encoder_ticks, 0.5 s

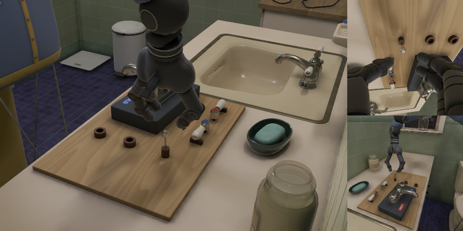R joints 120 35 -118 111 -54 32 -13, 691 -74 117, -16 32 -93, -99 -7 14, 46, tips 0 -35 177, 15 33 179, -15 33 178. Torso joints 539. Camera 1051 -683 543, -42 75 -52, 86 51 3
3409,2452,701,3306,1430,2414,1898,46,0,-35,177,15,33,179,-15,33,178,539

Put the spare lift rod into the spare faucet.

3403,2460,697,3296,1433,2417,1881,46,0,-35,177,15,34,178,-15,33,178,539
